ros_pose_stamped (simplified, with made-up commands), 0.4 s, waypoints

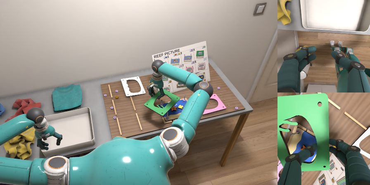R 519 -320 144, -1 4 -100, 82 57 1, 25, tips 0 -23 145, 12 20 146, -12 20 147. L 306 308 185, 0 0 -100, 0 -100 0, 38, tips 0 28 145, 12 -27 147, -12 -27 147. Base. Camera -429 10 1174, 69 -16 -71, -26 -96 -4
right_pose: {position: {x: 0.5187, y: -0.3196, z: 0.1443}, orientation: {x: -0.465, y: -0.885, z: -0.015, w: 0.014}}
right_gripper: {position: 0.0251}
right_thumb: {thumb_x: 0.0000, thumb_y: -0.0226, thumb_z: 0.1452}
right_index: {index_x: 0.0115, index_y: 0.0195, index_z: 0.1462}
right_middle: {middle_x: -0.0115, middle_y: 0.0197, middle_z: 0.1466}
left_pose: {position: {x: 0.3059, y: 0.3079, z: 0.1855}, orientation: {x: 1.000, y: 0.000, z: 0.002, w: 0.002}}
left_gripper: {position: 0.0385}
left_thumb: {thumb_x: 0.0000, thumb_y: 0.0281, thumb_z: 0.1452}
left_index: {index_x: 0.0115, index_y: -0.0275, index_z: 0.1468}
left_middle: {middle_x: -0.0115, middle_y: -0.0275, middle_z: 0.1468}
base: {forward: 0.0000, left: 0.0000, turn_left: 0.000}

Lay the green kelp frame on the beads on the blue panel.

right_pose: {position: {x: 0.4982, y: -0.4163, z: 0.1417}, orientation: {x: -0.654, y: -0.757, z: 0.001, w: 0.013}}
right_gripper: {position: 0.0105}
right_thumb: {thumb_x: 0.0000, thumb_y: -0.0028, thumb_z: 0.1370}
right_index: {index_x: 0.0115, index_y: 0.0054, index_z: 0.1408}
right_middle: {middle_x: -0.0115, middle_y: 0.0036, middle_z: 0.1414}
left_pose: {position: {x: 0.3057, y: 0.3080, z: 0.1851}, orientation: {x: 1.000, y: 0.000, z: 0.001, w: 0.002}}
left_thumb: {thumb_x: 0.0000, thumb_y: 0.0284, thumb_z: 0.1453}
left_index: {index_x: 0.0115, index_y: -0.0274, index_z: 0.1462}
left_middle: {middle_x: -0.0115, middle_y: -0.0274, middle_z: 0.1462}
